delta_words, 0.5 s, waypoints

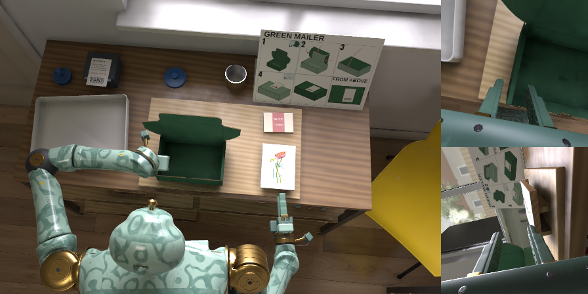R 212 1437 301, -3 0 100, 1 100 0, 40. L -213 1396 417, 3 96 29, 100 0 -9, 35. Base. Camera 1516, 0 95 32, 100 0 0

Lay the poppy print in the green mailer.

R left 7 down 31 away 33 tipnear 3 cw 6 L right 2 down 49 away 20 tipleft 1 B500500500
